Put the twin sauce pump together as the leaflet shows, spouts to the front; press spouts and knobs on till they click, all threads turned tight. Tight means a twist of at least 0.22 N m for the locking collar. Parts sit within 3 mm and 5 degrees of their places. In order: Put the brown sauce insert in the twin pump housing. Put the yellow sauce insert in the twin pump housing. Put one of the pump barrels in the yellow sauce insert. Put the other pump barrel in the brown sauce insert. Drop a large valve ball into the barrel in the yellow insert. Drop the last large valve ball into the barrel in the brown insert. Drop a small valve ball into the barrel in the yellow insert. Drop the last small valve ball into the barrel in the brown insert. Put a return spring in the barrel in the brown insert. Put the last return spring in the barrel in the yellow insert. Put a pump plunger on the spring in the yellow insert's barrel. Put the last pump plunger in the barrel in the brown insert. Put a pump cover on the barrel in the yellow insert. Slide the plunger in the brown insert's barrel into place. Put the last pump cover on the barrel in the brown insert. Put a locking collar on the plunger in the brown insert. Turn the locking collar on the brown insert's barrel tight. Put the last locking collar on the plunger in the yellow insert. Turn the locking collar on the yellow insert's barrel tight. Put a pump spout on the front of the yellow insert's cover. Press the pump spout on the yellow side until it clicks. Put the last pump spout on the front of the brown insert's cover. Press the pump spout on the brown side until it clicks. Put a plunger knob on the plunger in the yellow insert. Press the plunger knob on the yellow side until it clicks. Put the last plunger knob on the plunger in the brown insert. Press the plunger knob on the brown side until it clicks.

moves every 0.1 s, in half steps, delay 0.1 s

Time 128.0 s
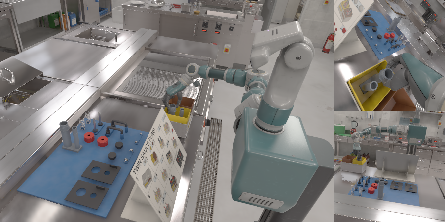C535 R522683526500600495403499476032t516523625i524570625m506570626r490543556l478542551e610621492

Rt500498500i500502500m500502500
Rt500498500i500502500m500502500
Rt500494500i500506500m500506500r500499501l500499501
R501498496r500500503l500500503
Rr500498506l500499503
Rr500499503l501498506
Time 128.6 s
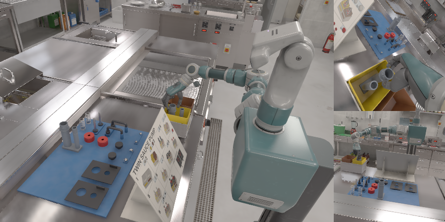C535 R522683526501600495403499476045t515517625i524577625m506577626r490542558l478541553e610621492

Rr500497504
Rr500498504l500500503
Rl500500502
Rr500500502
Rr500501501
R501494496r500501501l501500501
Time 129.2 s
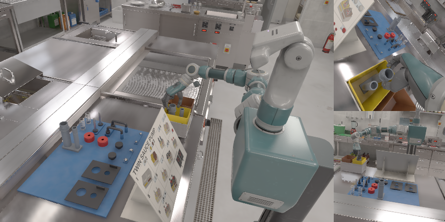C535 R522683526501600495403499476047t515516625i524577625m506578626r490539565l478539559e610621492

R501478496
R501458496
R501436496
R501424496
R501430496499500499500
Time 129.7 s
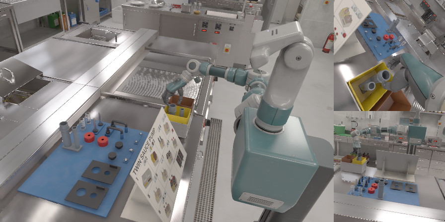C535 R522676526500600496403499476047t515516625i524577625m506578626r490540566l479539560e611621491

R500444497
R500468497
R500486497
R501496496
hold
